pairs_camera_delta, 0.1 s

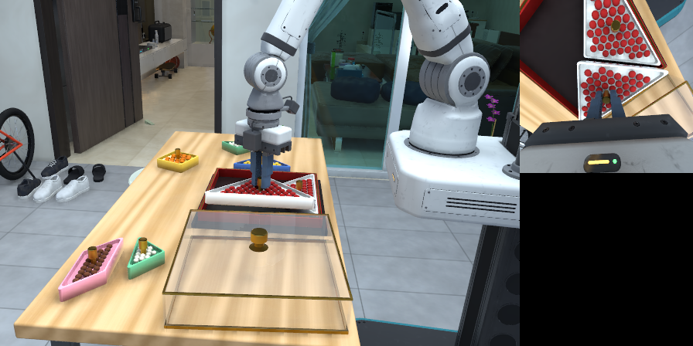R 2 16 974, -4 93 36, 79 25 -56, 14. Camera 460, 3 -93 -36

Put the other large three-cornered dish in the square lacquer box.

position x=+0 y=+9 z=+3 grip=-14
